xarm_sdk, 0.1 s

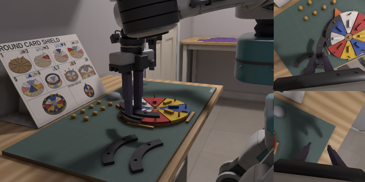R 539 -291 104, -1 0 -100, 27 -96 0, 71. L 387 234 89, 1 0 -100, -33 -94 -1, 26. Base. Camera 66 874 359, 42 -86 -29, -90 -43 -2
right.set_servo_cartesian([539.2, -290.8, 103.5, 180.0, 0.4, 15.8])
right.set_gripper_position(475)
left.set_servo_cartesian([386.9, 234.0, 89.2, -179.6, -0.3, -19.4])
left.set_gripper_position(172)
base.move(0.0, 0.0, 0.0)

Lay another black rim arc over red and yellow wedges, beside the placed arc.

right.set_servo_cartesian([539.4, -291.0, 103.9, 180.0, 0.4, 15.8])
left.set_servo_cartesian([364.9, 205.8, 89.2, -179.9, 0.1, 0.1])
left.set_gripper_position(152)
